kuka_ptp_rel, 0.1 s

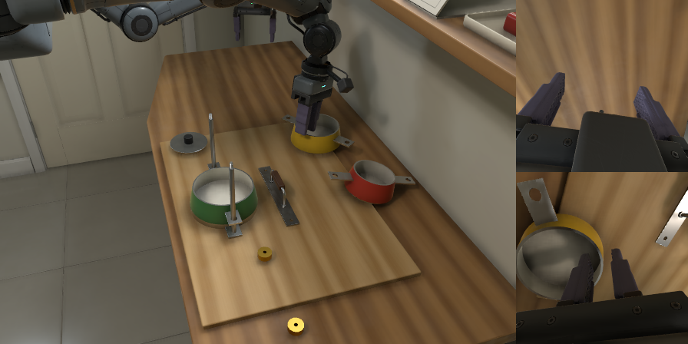R joints 91 -2 -132 45 -70 33 18, 586 -126 78, -16 -10 -98, -84 -51 19, 26. L joints 38 6 6 73 1 -111 55, 616 336 119, 0 0 -100, 91 -42 0, 94. Torso joints 654. Base. Camera 172 -986 673, 26 75 -61, 95 -32 0

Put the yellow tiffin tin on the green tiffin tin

R: PTP_REL {A1 -0.74, A2 0.18, A3 0.11, A4 0.08, A5 0.50, A6 -0.69, A7 0.24}
